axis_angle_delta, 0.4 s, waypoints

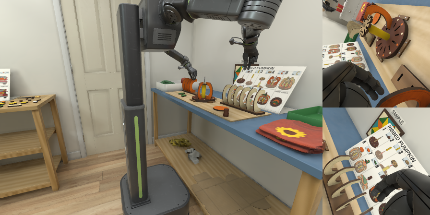R 487 -212 1062, 0 0 -100, 86 52 0, 44, tips 13 11 104, 20 68 105, 5 68 106, -9 34 55, -18 33 50. L 541 400 949, 34 1 -94, -1 100 0, 19, tips 13 -23 104, 20 -55 105, 6 -55 106, -8 -34 56, -18 -33 50. Base. Camera -237 -845 1088, 33 90 -28, 94 -35 -1

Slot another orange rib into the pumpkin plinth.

right position: 0.0 0.0 0.0; gripper: 4.4; thumb: 0.0 0.0 0.0; index: 0.0 0.0 0.0; middle: 0.0 0.0 0.0; ring: 0.0 0.1 -0.1; little: 0.0 0.0 0.0
left position: 0.0 0.0 -2.0; rotation: -0.72 0.60 -0.35 0.2; gripper: 0.4; thumb: 0.0 -0.7 0.0; index: 0.0 1.0 0.0; middle: 0.0 1.0 0.0; ring: 0.0 0.0 -0.1; little: 0.0 0.0 0.0
base: 0.0 0.0 0.0
